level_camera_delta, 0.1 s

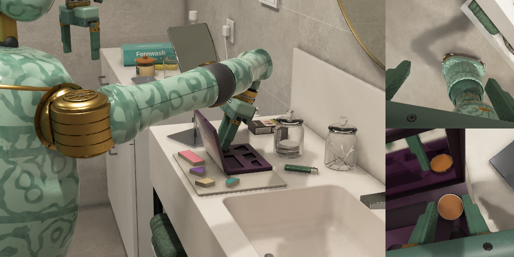R 74 563 1491, -36 93 -9, -24 0 97, 37. L -294 360 1630, 0 100 0, 73 0 -69, 110. Base. Camera 603, 0 33 94, 100 0 0

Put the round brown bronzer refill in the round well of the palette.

R500506499501501500496 L500500500 B500500500
